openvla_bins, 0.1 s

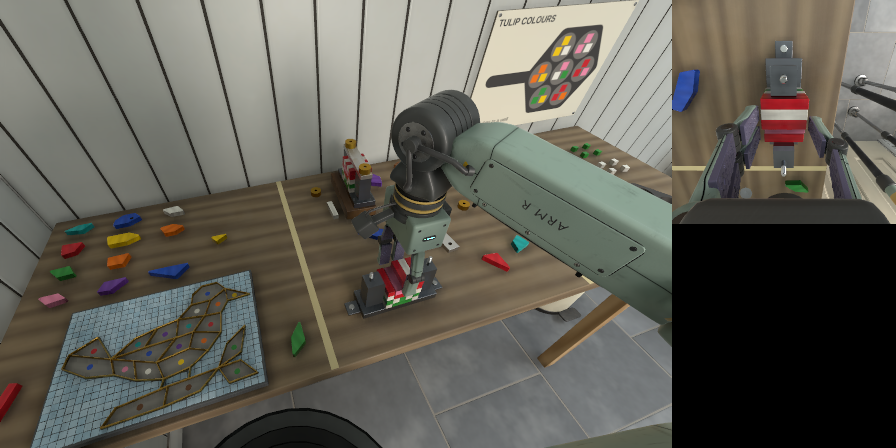R 104 74 498, 0 70 71, 30 68 -67, 59. Base. Camera 487, 0 -71 -71

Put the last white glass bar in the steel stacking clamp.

128 127 127 128 128 128 125 128 128 128
